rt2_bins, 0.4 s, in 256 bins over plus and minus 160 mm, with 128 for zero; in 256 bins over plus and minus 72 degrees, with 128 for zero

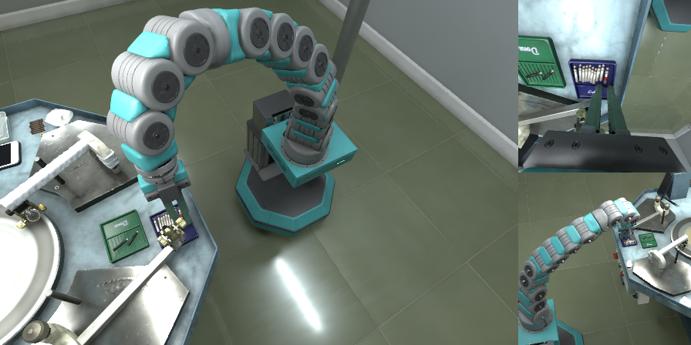R 249 -506 777, 31 -1 -95, 4 100 0, 10. Camera 516 -500 1354, -44 29 -85, 48 87 5

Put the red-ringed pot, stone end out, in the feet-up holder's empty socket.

0 129 125 127 128 128 128 224
